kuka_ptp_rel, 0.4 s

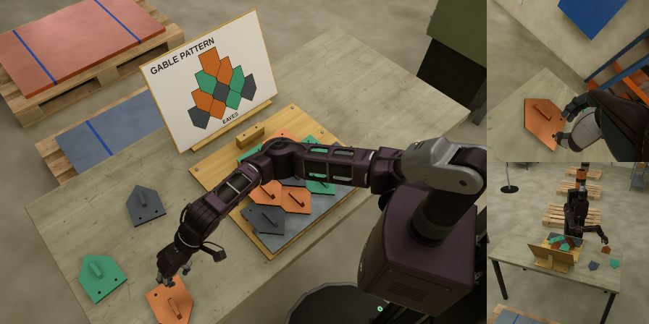R joints 74 7 -75 83 60 -66 20, 520 154 102, 0 0 -100, 58 81 0, 24, tips 13 21 104, 20 58 105, 6 58 105, -9 34 55, -18 33 50. Torso joints 626. Base. Camera 234 417 1055, 22 -54 -81, -94 -35 -2

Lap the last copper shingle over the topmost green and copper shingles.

PTP_REL {A1 0.51, A2 -7.41, A3 -5.26, A4 -11.45, A5 0.91, A6 6.13, A7 -0.44}
GRIP(24.6)
